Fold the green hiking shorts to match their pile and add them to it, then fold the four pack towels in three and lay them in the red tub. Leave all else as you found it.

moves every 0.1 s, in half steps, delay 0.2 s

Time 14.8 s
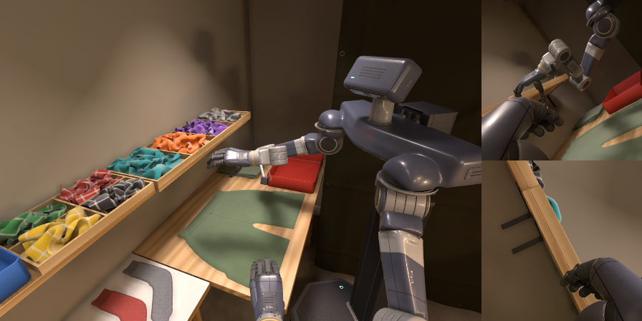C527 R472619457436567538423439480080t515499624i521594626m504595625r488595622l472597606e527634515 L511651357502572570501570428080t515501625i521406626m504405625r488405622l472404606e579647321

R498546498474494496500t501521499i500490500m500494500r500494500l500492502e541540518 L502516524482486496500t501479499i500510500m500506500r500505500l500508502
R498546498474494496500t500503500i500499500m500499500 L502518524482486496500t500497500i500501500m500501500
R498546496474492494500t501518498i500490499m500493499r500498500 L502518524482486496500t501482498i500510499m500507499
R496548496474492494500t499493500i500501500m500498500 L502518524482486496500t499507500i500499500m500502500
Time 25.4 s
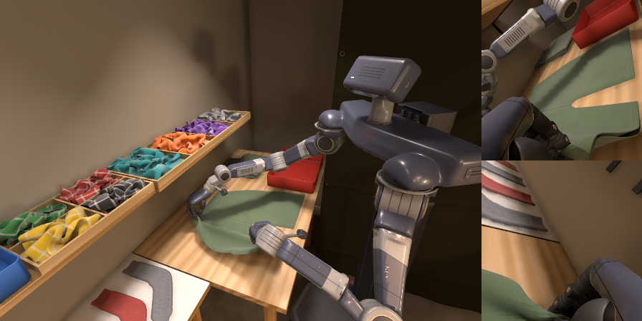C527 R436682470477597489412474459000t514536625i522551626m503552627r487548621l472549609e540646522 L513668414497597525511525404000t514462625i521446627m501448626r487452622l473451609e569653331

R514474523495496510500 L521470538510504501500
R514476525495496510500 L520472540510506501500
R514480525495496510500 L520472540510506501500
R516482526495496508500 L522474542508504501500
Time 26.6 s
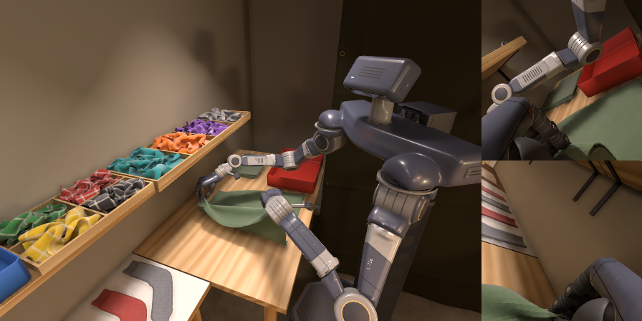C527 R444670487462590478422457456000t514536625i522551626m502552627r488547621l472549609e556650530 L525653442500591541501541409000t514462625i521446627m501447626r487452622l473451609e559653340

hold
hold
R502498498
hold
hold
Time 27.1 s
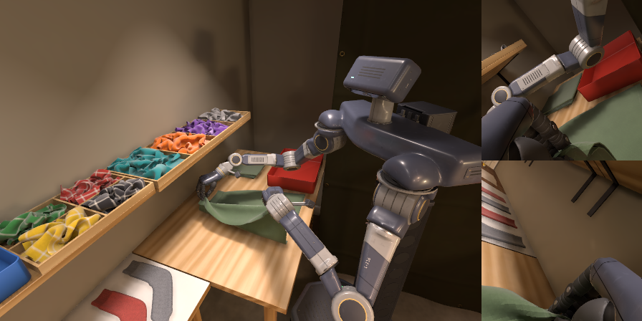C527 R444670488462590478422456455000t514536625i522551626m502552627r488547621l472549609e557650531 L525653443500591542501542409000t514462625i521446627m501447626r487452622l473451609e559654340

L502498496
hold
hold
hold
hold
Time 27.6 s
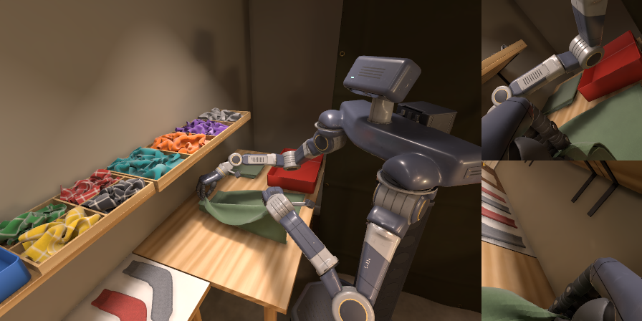C527 R444670488462590478422456455000t514536625i522551626m502552627r488547621l472549609e557650531 L526653443500591542501542409000t514462625i521446627m501447626r487452622l473451609e559654340

hold
hold
hold
R506496505 L507498509500502500500
R507496511498498502500 L512494519502502500500
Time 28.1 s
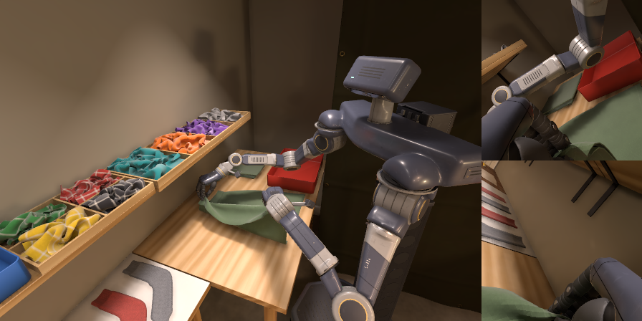C527 R444670488462590478422456455000t514536625i522551626m502552627r488547621l472549609e557650531 L525653443500591542501542409000t514462625i521446627m501447626r487452622l473451609e559654340

R511494517e509498507 L515492530504502500500
R514494523500498502500e511496509 L521494538504504500500
R514494527500496502500e511500507 L522494542504504500500
R514496527e510502505 L524494546504504500500
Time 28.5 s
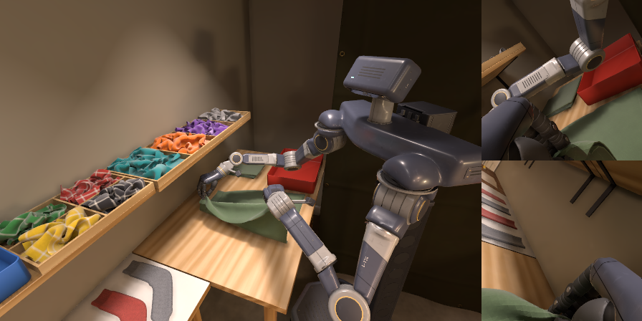C527 R446669491462589477423455455000t514536625i522551626m502552627r488547621l472549609e559650532 L528652448500590544499544410000t514462625i521446627m501447626r487452622l473451609e556654343

R514496527500498500500e510500505 L524496546504504500500
R516498528500496500500e510498505 L524500546504504500500
R515500530 L524502546504504500500
R514500527502498498500 L526502549504506498500
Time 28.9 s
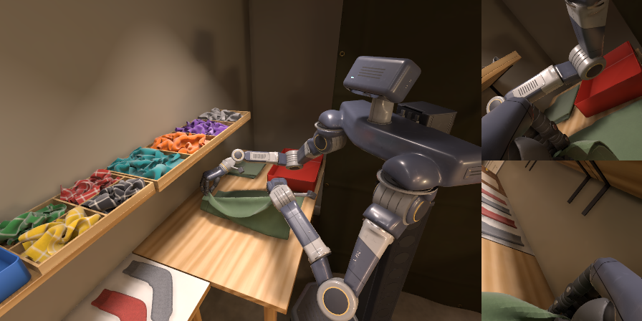C527 R448669497462589476424455453000t514536625i522551626m502552627r488547621l472549609e562650533 L533651459502589546496546411000t515462625i521446627m501447626r487452622l473451609e552654349

R514502527502496498500 L526502547504506500500e481498528
R514502527502496498500 L524506546504504500500e483498529
R514504525502496496500 L524508546504504500500e487500531
R514506525502498496500 L524510546504504500500
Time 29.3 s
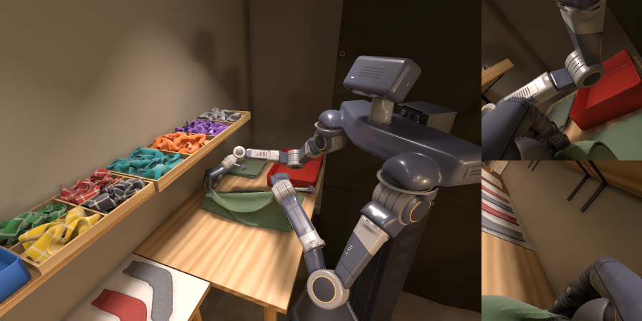C527 R451670504463590476425456451000t514536625i522551626m502552627r488547621l472549609e564650534 L538652470504588548493548413000t515462625i521446627m501447626r487452622l473451609e548653356

R514506527502498496500 L524512544502504500500
R514508525505496494500 L524512544502504500500
R514510523505496494500 L522514544502504500500
R514512523505496494500 L522518544500504500500
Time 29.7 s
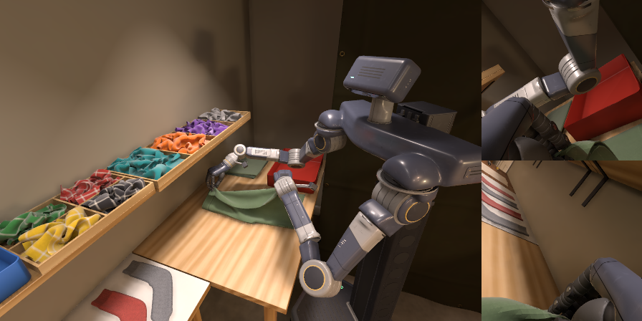C527 R454672510467591476425459448000t514536625i522551626m502552627r488547621l472549609e565649536 L542655481506587549490549414000t515462625i521446627m501447626r487452622l473451609e545653364

R512512523505496494500 L522520542500504500500
R510512523507498493500 L522522542502504500500
R510516521507498493500 L522524540502506500500
R510518519507496493500 L520526540
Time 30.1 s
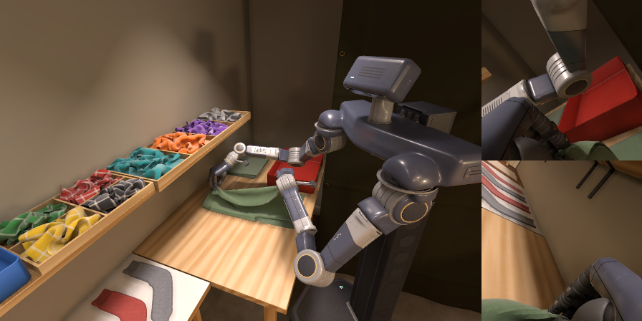C527 R456675516472594479425465445000t514536625i522551626m502552627r488547621l472549609e565647537 L547659491508587549487550414000t515462625i521446627m501447626r487452622l473451609e544653372

R511518517507496491500 L521528538500504500500
R509516515507496491500e491484509 L521532536500506500500e497496532
R507516513507498493500e491484509 L519534536502506500500e497496530
R507516511507498493500 L517536534502506500500
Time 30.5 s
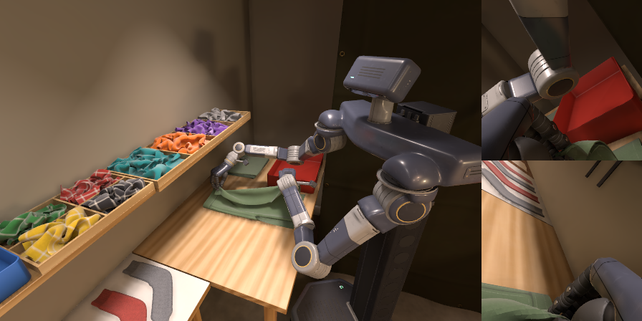C527 R459680521479596483424473441000t514536625i522551626m502551627r488547621l472549609e563645538 L551666500510587549484550415000t515462625i521446627m501447626r487452622l473451609e544653380

R507518509507496493500 L517538530500506500500
R505518509507498493500 L516538528500504500500
R503516506507498493500 L514540523502504502500
R504514504507498493500 L512538519502504502500
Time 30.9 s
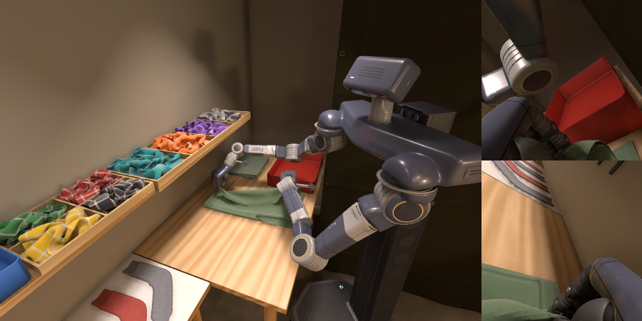C527 R460684524485598487424480438000t514536625i522551626m503551627r488547621l472549609e562643539 L554674508512587548480550416000t515462625i521446627m501447626r487452622l473451609e545654386

R504510502507498495500 L509530513500504500500
R504508502504498496500 L505522507
L506512503500502500500
hold
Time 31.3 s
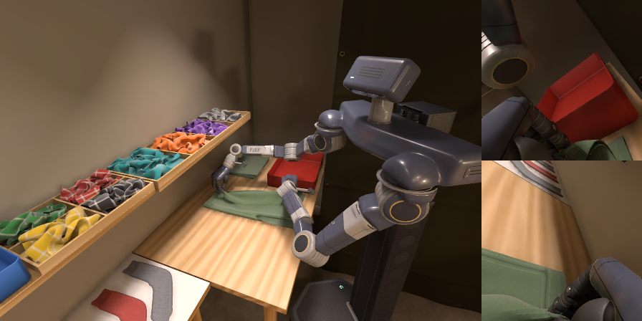C527 R460688525490599491424487436000t514536625i522551626m503551627r488547621l472549609e560642539 L556682512513587548477550416000t515462625i521446627m501447626r487452622l473451609e547655390

hold
hold
hold
hold
R500496496
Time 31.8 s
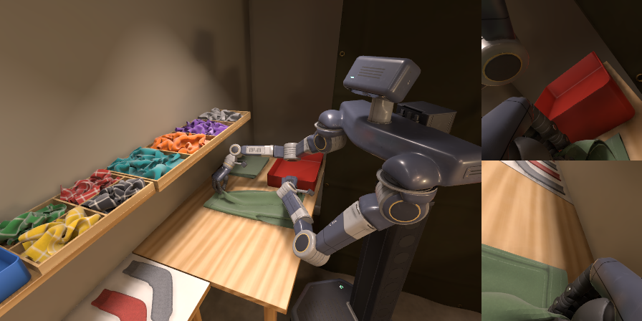C527 R461688525490599492424487436000t514536625i522551626m503551627r488547621l472549609e560642539 L556683513513587548477550416000t515462625i521446627m501447626r487452622l473451609e547655390

hold
hold
hold
R502492496 L500486496
R501488494498502502500 L499472492500498500500
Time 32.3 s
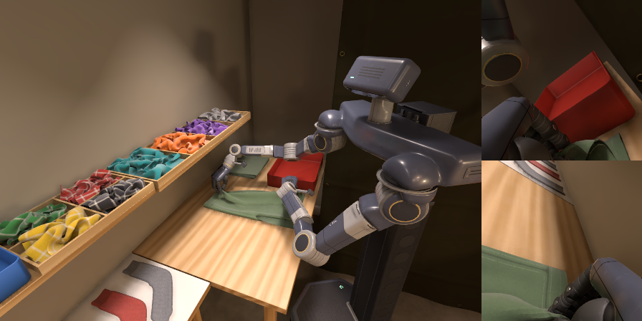C527 R460688525490599492424487436000t514536625i522551626m503551627r488547621l472549609e560642539 L556683513513587548477550416000t515462625i521446627m501447626r487452622l473451609e547655390

R499482492495502506500 L497460486500496500500
R499480488495502508500 L496454482500496500500e481484484
R497476486495502508500 L494448477500496500500e480482482
R497474484493502507500 L492444473500496500500e482486480
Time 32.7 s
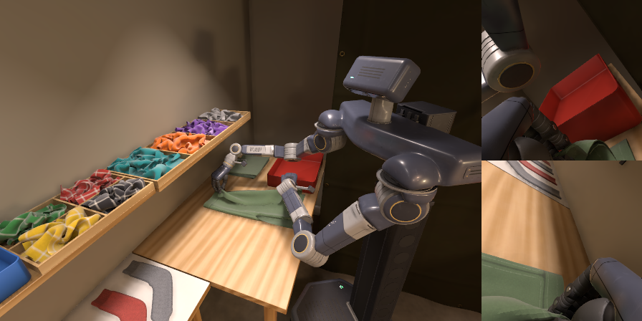C527 R460685523487599489424483438000t514536625i522551626m503551627r488547621l472549609e561642539 L555676510512587548479550416000t515462625i521446627m501447626r487452622l473451609e545653388

R496474482493502507500 L491444469500496500500e484488476
R496474482495502508500 L489446467500496500500e486488475
R496476480495502508500 L487450463500496500500e488488473
R494478479495502508500 L488452461500496500500
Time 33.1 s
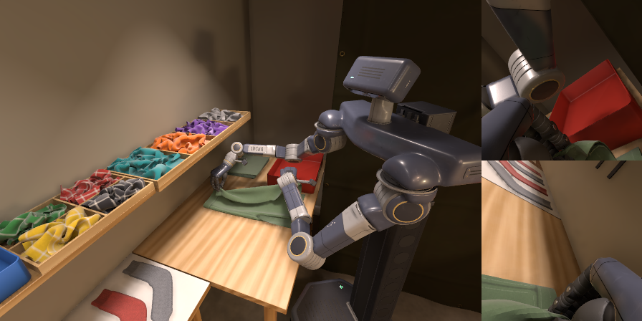C527 R458679520481597485424476440000t514536625i522551626m503551627r488547621l472549609e562643539 L552664504510587549482550415000t515462625i521446627m501447626r487452622l473451609e541650382

R492478477495502508500 L486456459
R492480477493502507500 L484458456500498500500
R492482475493502505500 L482460452500496500500
R492482473495502506500 L482464450500496500500
